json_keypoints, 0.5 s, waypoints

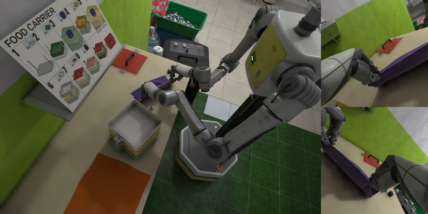R 477 -141 910, 30 -17 -94, 81 -47 35, 0, tips 17 40 135, 24 52 135, 7 52 136, -11 51 132. L 629 6 911, 25 -24 -94, -66 66 -35, 0, tips 16 -38 135, 24 -52 135, 6 -53 137, -11 -52 132. Base. Camera 614 695 1817, -7 -55 -83, -99 -8 14
{"right": {"points": [440.8, -120.8, 1022.7, 469.1, -136.8, 906.8, 485.3, -146.2, 913.8], "thumb": [16.7, 39.8, 134.5], "index": [24.4, 52.5, 135.2], "middle": [6.6, 52.5, 136.0], "ring": [-11.5, 50.8, 131.8]}, "left": {"points": [599.5, 35.6, 1023.5, 622.5, 12.8, 907.5, 635.7, -0.4, 914.4], "thumb": [16.3, -37.7, 135.3], "index": [24.4, -51.6, 134.9], "middle": [6.3, -53.3, 136.5], "ring": [-10.9, -51.9, 131.6]}, "base": [0.0, 0.0, 0.000]}

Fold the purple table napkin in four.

{"right": {"points": [403.0, -83.1, 975.8, 430.7, -98.6, 859.6, 446.9, -108.0, 866.5], "thumb": [18.8, 58.9, 127.5], "index": [22.6, 42.5, 131.3], "middle": [6.0, 46.6, 132.6]}, "left": {"points": [561.5, 75.3, 976.7, 584.0, 52.8, 860.5, 597.3, 39.5, 867.4], "thumb": [18.3, -58.6, 128.3], "index": [21.9, -41.8, 131.0], "middle": [5.7, -46.7, 133.1], "ring": [-10.9, -51.7, 131.6]}, "base": [0.0, 0.1, 0.000]}
